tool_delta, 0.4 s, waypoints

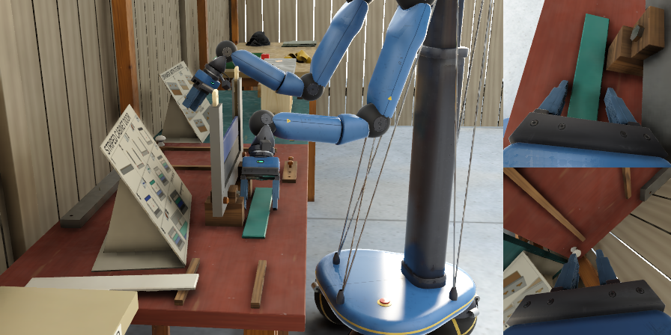R -218 394 1980, -58 80 -12, -42 -42 -80, 34. L 12 537 1386, -6 82 -57, -100 0 10, 69. Base. Camera 555, 0 30 95, 100 1 0

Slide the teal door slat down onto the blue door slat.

R500500500 L501500500500500500473 B500500500
